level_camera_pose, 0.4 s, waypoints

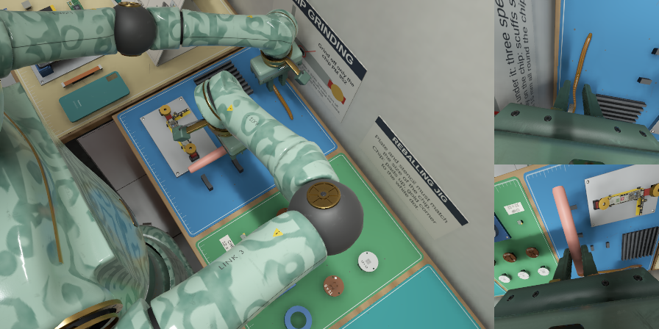R -10 848 379, 6 100 4, -54 0 84, 19. L 102 944 594, 9 100 5, -88 10 -47, 24. Base. Camera 990, 3 93 37, 100 -3 0
R498712345506600504446500584019 L525736399509600505412510453024 B500500500

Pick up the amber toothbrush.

R498712345506600504446500584000 L525738399509600505412510453019
